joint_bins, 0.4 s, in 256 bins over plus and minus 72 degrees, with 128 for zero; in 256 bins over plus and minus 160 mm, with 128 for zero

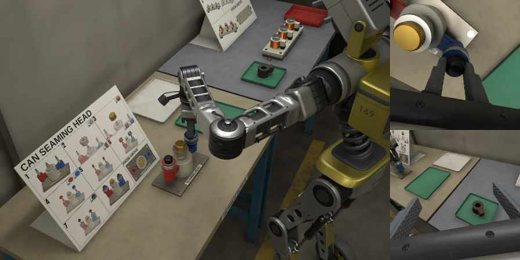R joints 4 59 34 124 -65 75 -31, 373 -266 323, 50 80 -34, 86 -50 9, 110. L joints 57 92 -56 116 -88 91 71, 331 417 129, 0 0 -100, 72 -70 0, 27. Torso joints 435. Base. Camera -478 1060 1004, 59 -48 -65, -64 -77 -1

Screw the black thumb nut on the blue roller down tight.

128 128 128 128 128 128 128 255 125 128 131 128 128 128 44 0 128 128 128 128
